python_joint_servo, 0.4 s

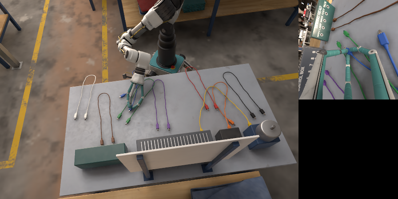R joints -35 13 84 135 -155 80 36, 111 -741 18, 10 -80 -59, -8 58 -81, 8, tips 0 -7 197, 11 5 199, -11 5 199. Torso joints 220. Base. Camera 506 -1121 1039, -27 40 -87, 88 47 -6
arm.servo_j([-0.615, 0.219, 1.468, 2.355, -2.713, 1.392, 0.621])
arm.gripper.move(0.008)
arm.move_thumb(0.000, -0.007, 0.197)
arm.move_index(0.011, 0.005, 0.199)
arm.move_middle(-0.011, 0.005, 0.199)
torso.move(0.220)
base.move(0.000, 0.000, 0.000)

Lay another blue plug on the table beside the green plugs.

arm.servo_j([-0.616, 0.215, 1.468, 2.358, -2.713, 1.391, 0.621])
arm.move_thumb(0.000, -0.008, 0.197)
arm.move_index(0.012, 0.005, 0.199)
arm.move_middle(-0.012, 0.005, 0.199)
